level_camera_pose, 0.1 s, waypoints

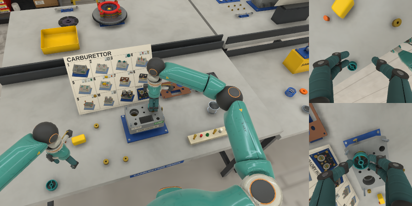R 38 799 593, 0 100 -2, 4 -2 -100, 34, tips 0 -26 146, 12 25 146, -12 26 147. L -307 831 314, -1 100 -1, 91 1 -41, 54, tips 0 36 145, 12 -35 147, -12 -35 147. Base. Camera 932, 5 80 60, 100 -6 0
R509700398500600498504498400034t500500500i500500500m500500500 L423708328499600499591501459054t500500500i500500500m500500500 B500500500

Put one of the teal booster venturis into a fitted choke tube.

R509701398500600498506498400020t500511496i500491498m500490498 L414712319498600498591501458055 B500499500
